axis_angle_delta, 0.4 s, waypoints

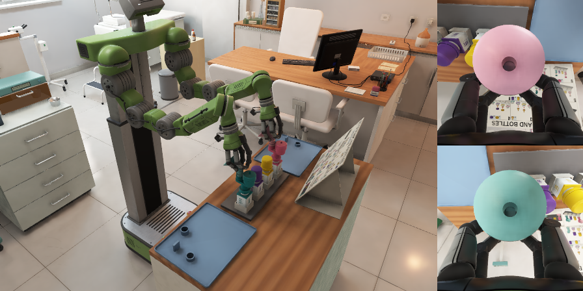R 716 -165 220, 36 0 -93, 1 100 1, 18, tips 19 -16 145, 18 17 146, -18 5 141, -18 -4 141. L 716 106 220, 36 -4 -93, 0 100 -4, 17, tips 18 15 146, 18 -19 147, -18 -4 142, -18 5 142. Base. Camera 1216 -1004 952, -49 68 -55, 81 58 -1

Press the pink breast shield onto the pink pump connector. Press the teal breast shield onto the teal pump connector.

right position: 0.0 0.0 -0.8; gripper: 0.3; thumb: 0.0 3.2 -1.8; index: 0.0 -4.5 -2.9; middle: 0.0 -3.1 -2.2; ring: 0.0 3.1 -2.2
left position: 0.1 0.0 -0.7; gripper: 0.3; thumb: 0.1 -3.3 -2.0; index: 0.0 4.8 -3.3; middle: 0.0 3.2 -2.4; ring: 0.0 -3.3 -2.4
base: 0.0 0.0 0.0
